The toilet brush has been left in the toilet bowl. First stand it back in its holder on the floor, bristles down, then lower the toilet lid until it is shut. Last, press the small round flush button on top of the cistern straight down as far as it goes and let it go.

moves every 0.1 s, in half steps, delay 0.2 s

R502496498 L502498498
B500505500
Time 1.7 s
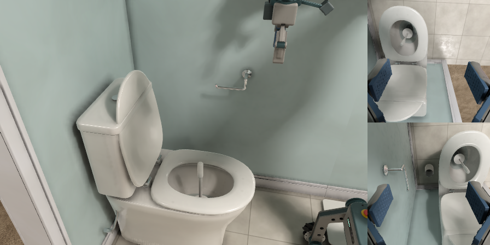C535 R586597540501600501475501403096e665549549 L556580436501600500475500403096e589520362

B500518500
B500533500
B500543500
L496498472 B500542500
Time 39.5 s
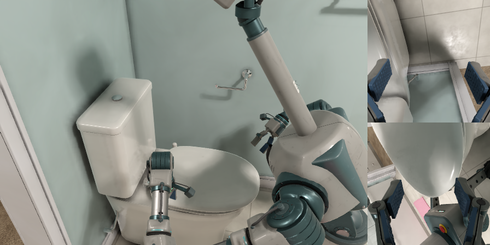C535 R572712511434566464560575529064e659710479 L476716428501600500458500409096e481691354

R418442532514494510500
R410450535516494510493
R406454537516494512500
R404454538516494512493
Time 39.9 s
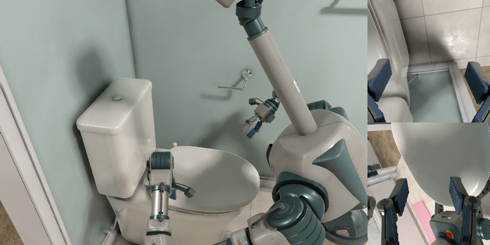C535 R555699518432566467554575538050e650707501 L476717428501600500458500409096e481691354

R406454537518494512500
R408454537518494512492e432466576
R408454535516494512500e431464570
R406454535518494512493e431458566
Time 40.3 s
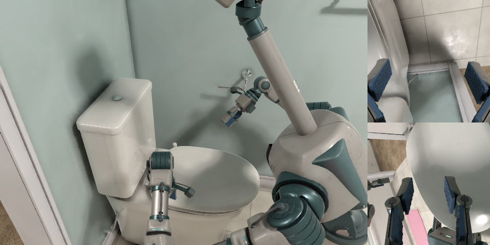C535 R535690527429564471546573550035e636700520 L476716428501600500458500409096e481691354

R406454533518494512500
R405450530520494511493
R406446519522494511500e415462540
R407442511526494511495e403472530
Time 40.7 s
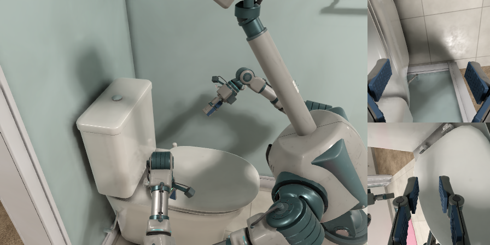C535 R514682534426563475538569562021e621689534 L476716428501600500458500409096e481691354

R407438501528492510500e396476521
R408436493529492508495e393476513
R413434482531492508500e392474505
R417432473533492505500e393468499
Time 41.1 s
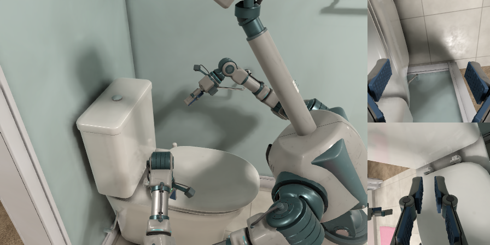C535 R494670535424563483530558576010e599682539 L476717428501600500458500409096e481691354

R420428465535494505500e394462493
R425426456537494505496e397458486
R430428447539492503500
R431428443538494501495
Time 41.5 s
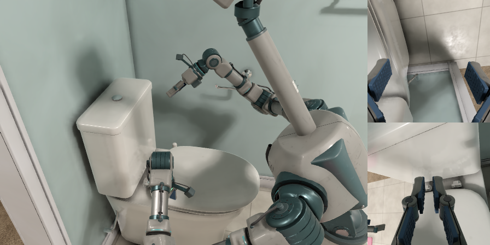C535 R477655529423563494524537590003e577674538 L476716428501600500458500409096e481691354

R433430443536494501500
R430434445537494503500
R423452458531494502500
R417470471522496501500
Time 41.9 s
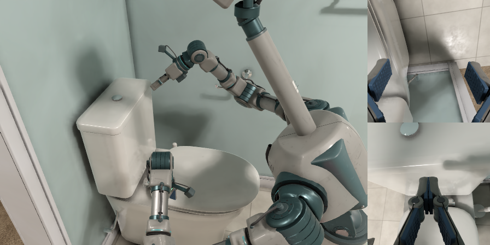C535 R462641518423563508519511597000e558661532 L476717428501600500458500409096e481691354

R419492487514498502500
R427506498
R448512503
R468506502
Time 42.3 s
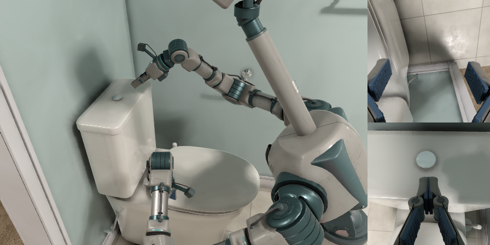C535 R444639515423562513517500598000e547655525 L476717428501600500458500409096e481691354

R486502500
hold
hold
hold
